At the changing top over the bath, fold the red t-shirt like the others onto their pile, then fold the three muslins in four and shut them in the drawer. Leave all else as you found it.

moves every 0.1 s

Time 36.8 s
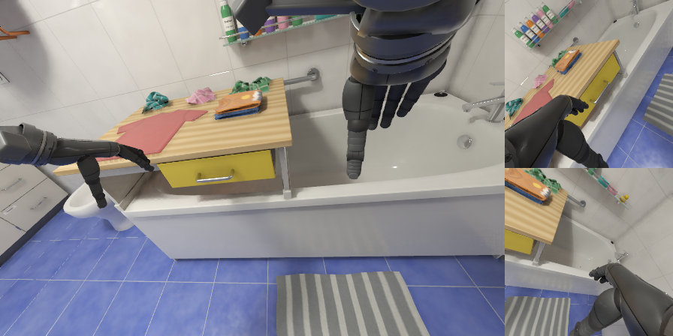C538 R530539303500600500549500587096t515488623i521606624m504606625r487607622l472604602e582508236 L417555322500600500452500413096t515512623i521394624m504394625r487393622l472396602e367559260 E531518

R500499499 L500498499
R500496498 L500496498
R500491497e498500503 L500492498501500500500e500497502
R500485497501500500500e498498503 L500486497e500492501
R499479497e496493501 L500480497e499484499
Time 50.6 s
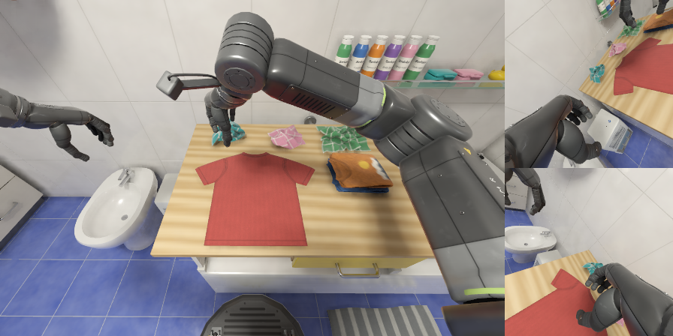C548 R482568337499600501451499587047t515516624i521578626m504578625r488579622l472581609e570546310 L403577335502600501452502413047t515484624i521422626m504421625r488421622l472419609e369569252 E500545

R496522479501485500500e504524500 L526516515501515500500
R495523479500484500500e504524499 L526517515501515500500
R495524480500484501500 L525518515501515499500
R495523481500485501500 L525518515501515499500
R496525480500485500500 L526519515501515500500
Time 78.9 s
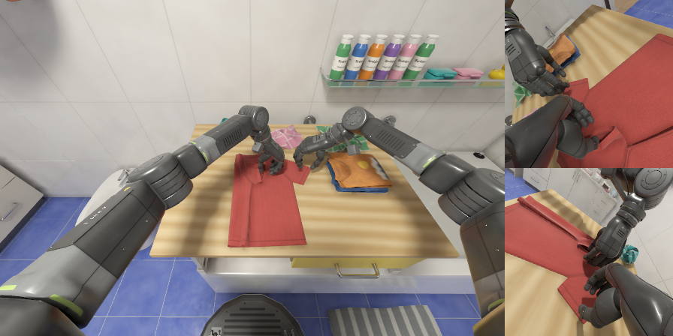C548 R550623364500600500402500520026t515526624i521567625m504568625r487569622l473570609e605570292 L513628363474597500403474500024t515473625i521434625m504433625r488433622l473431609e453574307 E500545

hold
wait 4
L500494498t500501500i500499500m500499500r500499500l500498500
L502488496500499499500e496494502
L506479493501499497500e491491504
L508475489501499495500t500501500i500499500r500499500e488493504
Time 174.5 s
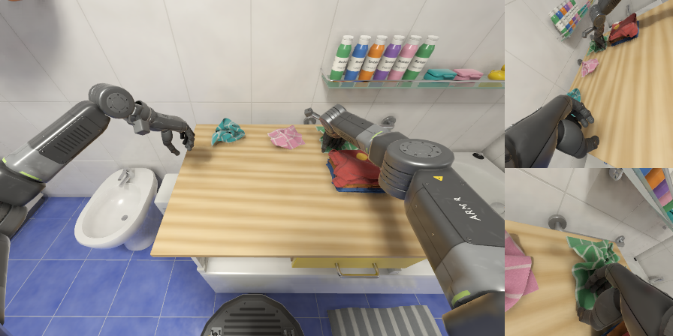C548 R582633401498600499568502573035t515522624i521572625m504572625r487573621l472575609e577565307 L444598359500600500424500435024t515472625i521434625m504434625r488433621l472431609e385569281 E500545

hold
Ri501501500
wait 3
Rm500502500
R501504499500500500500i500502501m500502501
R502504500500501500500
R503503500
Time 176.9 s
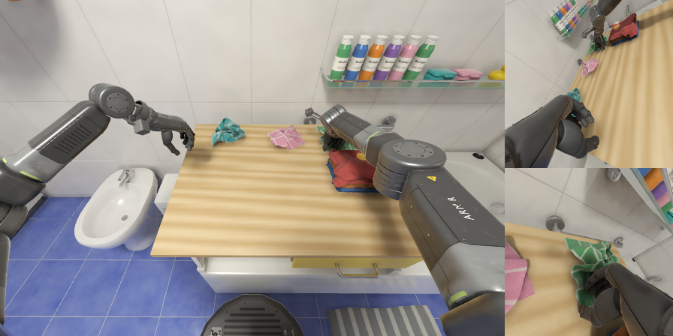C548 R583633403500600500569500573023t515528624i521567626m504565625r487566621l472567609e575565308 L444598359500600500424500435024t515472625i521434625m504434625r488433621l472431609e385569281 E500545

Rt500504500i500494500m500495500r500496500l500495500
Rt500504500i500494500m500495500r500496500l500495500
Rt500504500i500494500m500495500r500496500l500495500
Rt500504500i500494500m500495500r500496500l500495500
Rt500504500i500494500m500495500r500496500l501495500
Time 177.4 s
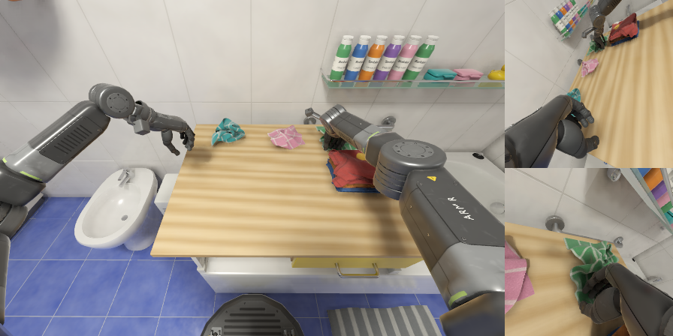C548 R583633403500600500569500572012t515532624i521561626m504559625r487561621l472560609e575565308 L444598359500600500424500435024t515472625i521434625m504434625r488433621l472431609e385569282 E500545

Rt500504500i500494500m500495500r500496500l501495500
Rt500505500i500493500m500495500r500496500l500495500
R499503497t499505500i500493500m500495500r500495500l500495500
R499504497t499505500i500493499m500494500r500495500l500495500
Rt500505500i500493498m500494500r500495500l500495500
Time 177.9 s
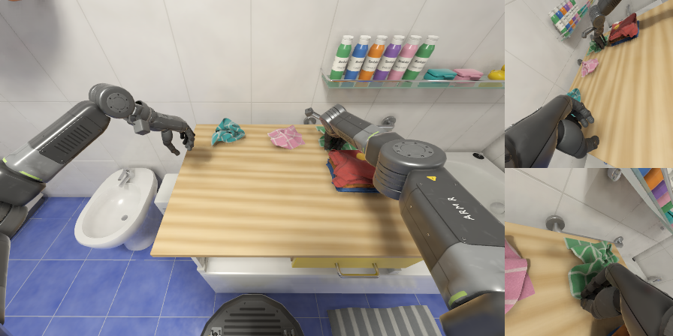C548 R583633403500600499569501573000t515538625i522551626m504550626r487554621l472552609e575565308 L444598359500600500424500435024t515472625i521434625m504434625r488433621l472431609e385569282 E500545

Rt500506500r500495500
Rt500507500r500495500
Rt500507499m500498499r500495500
Rt501510496i499496499m500496498
Rt503528488i498486494m501492496
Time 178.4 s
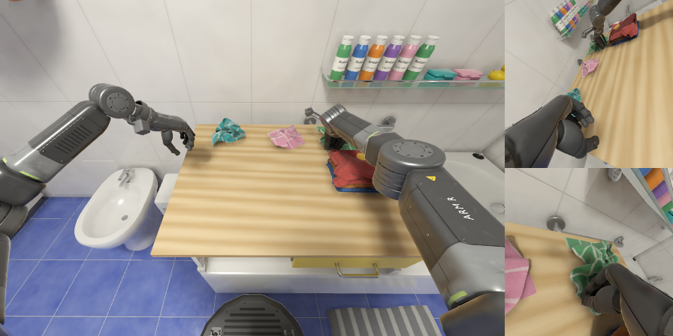C548 R583633402499600499569501572000t514542625i522550626m504547626r487547622l472549609e575565308 L444598359500600500424500435024t515472625i521434625m504434625r488433621l472431609e385569282 E500545

R502503498t506541478i496478489m501489493
R502503498t507543476i498476487m501489493
hold
hold
R501503498
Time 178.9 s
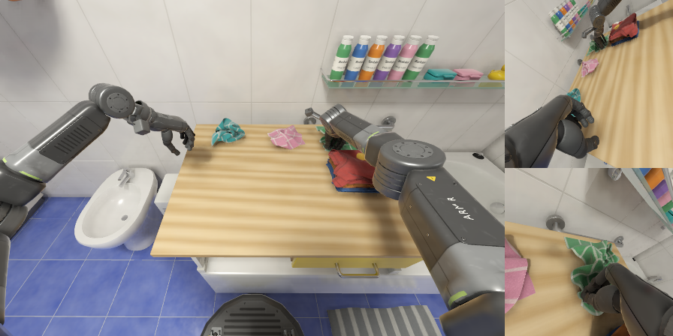C548 R583633402499600499569501572000t514547624i522550626m505547625r487547621l472549609e575566308 L444598359500600500424500435024t515472625i521434625m504434625r488433621l472431609e385569282 E500545

hold
R501504499
hold
hold
R502504499
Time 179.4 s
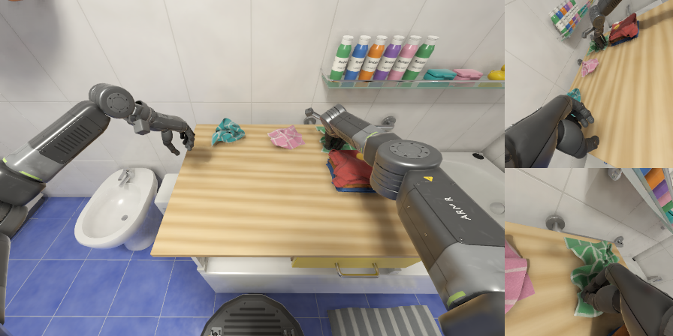C548 R583633403499600499569501572000t514547624i522550625m505547625r487547621l472549609e574566308 L444598359500600500424500435024t515472625i521434625m504434625r488433621l472431609e385569282 E500545

hold
hold
hold
R502503498
hold
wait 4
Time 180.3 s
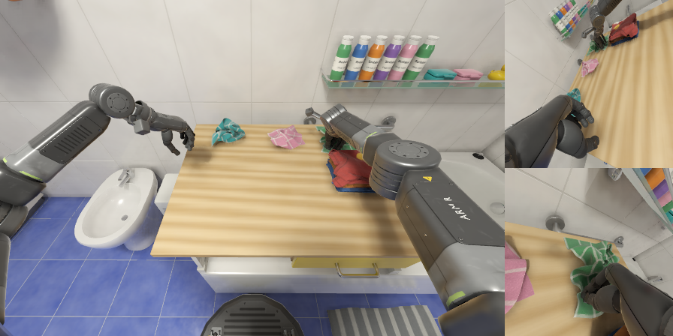C548 R583633403499600499569501572000t514547624i522550625m505547625r487547621l472549609e574566308 L444598359500600500424500435024t515472625i521434625m504434625r488433621l472431609e385569282 E500545

R501500498
R501496498
R502493499
R501491499
R500493498
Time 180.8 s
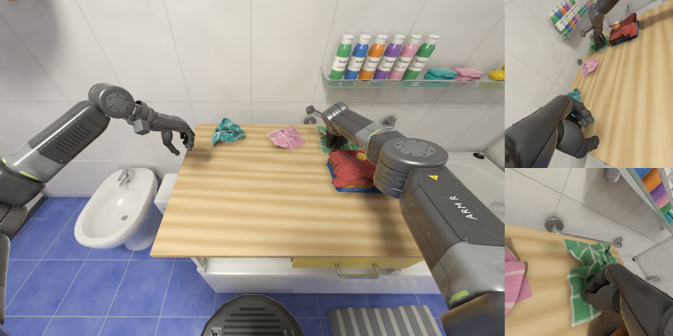C548 R583631403499600499569501572000t514548624i522550626m505548626r487547621l472549609e575565307 L444598359500600500424500435024t515472625i521434625m504434625r488433621l472431609e385569281 E500545

hold
hold
Rt501496501i499500500m499503500r501504500l500504500
hold
Rt500495500i500499500r500504500
Rt500497499i500499499m499502500r500503500l500502500
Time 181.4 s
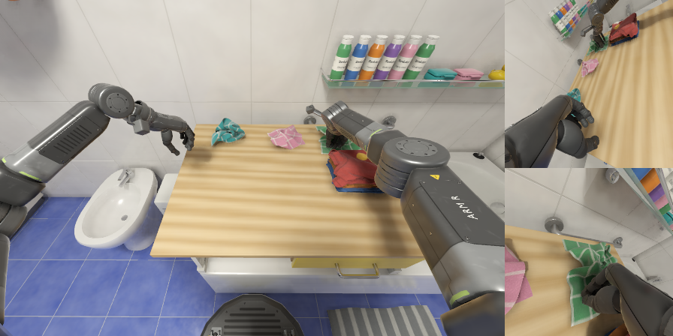C548 R583631403499600499569501572000t514544625i521553626m504550625r488550621l472552609e575564307 L444598359500600500424500435024t515472625i521434625m504434625r488433621l472431609e385569281 E500545

R500498499t500491500i501510502m499509501r499509501l499508501
R500497500501500500500t500482500i501517501m499520502r500518501l498516501
R500496502t501478500i501519501m500521501r500521501l500517500
R500495503501500499500i500517499m501513499r501514499l501516499
R499496503501500499500i499511498m501508498r500509499
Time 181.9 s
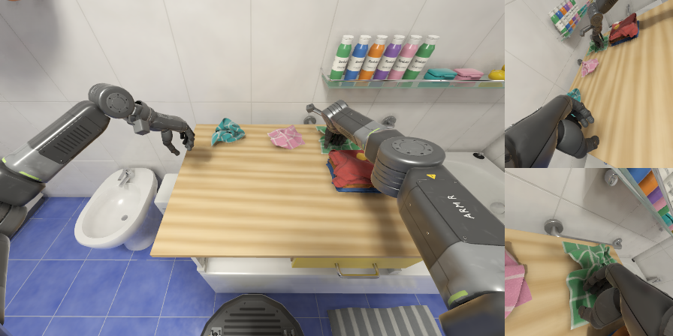C548 R583630404500600500569500572033t514522624i522569627m503571627r488571622l471571610e573564308 L444598359500600500424500435024t515472625i521434625m504434625r488433621l472431609e385569281 E500545

R499497502501500499500l501506500
R500498501t501500500i499502499m500502500
R500499500501500499500
hold
R500501498
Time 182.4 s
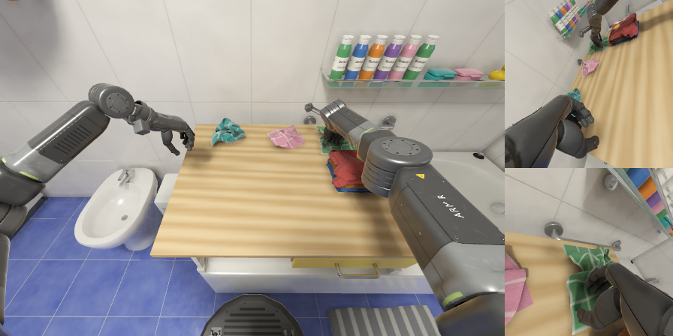C548 R583629405501600501569498572040t515519624i521575625m504574626r487575621l472577610e569565309 L444598359500600500424500435024t515472625i521434625m504434625r488433621l472431609e385569281 E500545

R501503498
R500505498
R500504498
hold
R500500498
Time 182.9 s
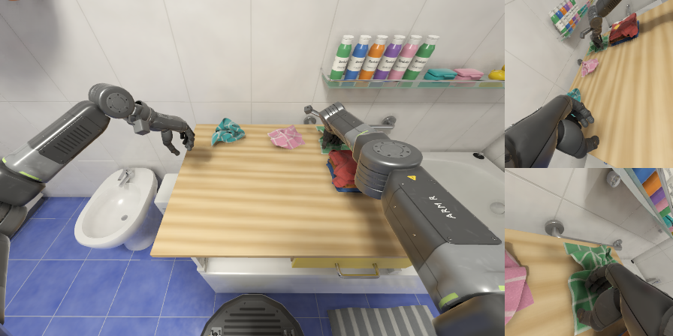C548 R583631405501600501569498572040t515519624i521575625m504574626r487575621l472577610e566567309 L444598359500600500424500435024t515472625i521434625m504434625r488433621l472431609e385569281 E500545

hold
hold
hold
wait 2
R501498497
R501498496
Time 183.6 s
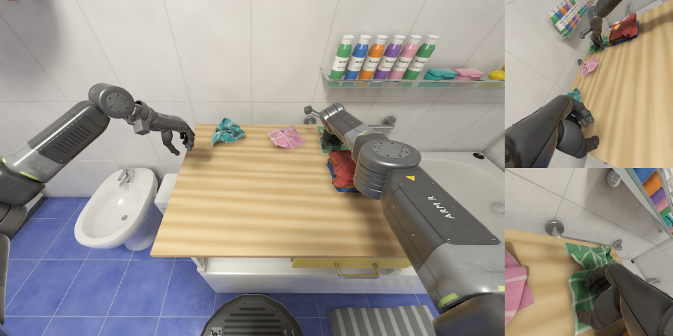C548 R583632405501600501569498572040t515519624i521575625m504574626r487575621l472577610e566567309 L444598359500600500424500435024t515472625i521434625m504434625r488433621l472431609e385569281 E500545

hold
hold
hold
hold
R500500498
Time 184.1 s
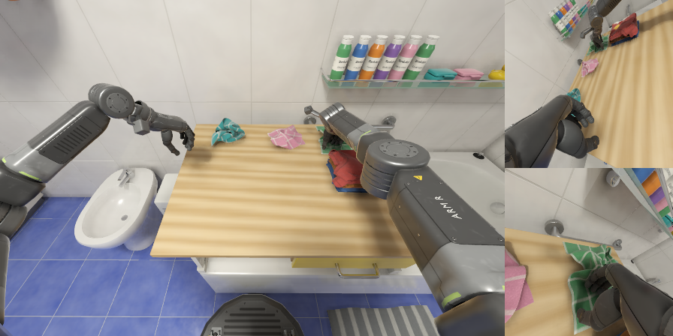C548 R583631405501600501569498572040t515519624i521575625m504574626r487575621l472577610e569566308 L444598359500600500424500435024t515472625i521434625m504434625r488433621l472431609e385569281 E500545

R500501498
R500503498
R500503498
R500503498
R500503498
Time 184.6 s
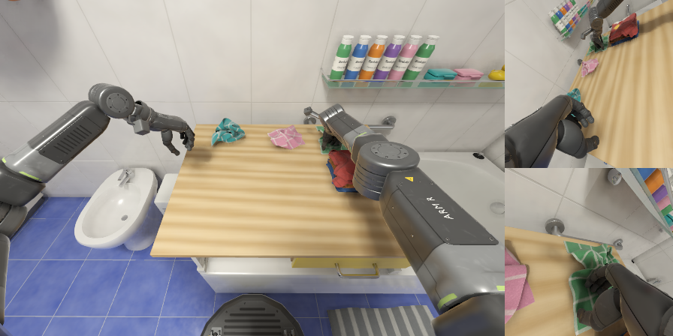C548 R583633405501600501569498572040t514519624i521575625m504574626r487575621l472577610e566568309 L444598359500600500424500435024t515472625i521434625m504434625r488433621l472431609e385569281 E500545

hold
R501504497
hold
hold
R501504498500500500500
Rt501499501
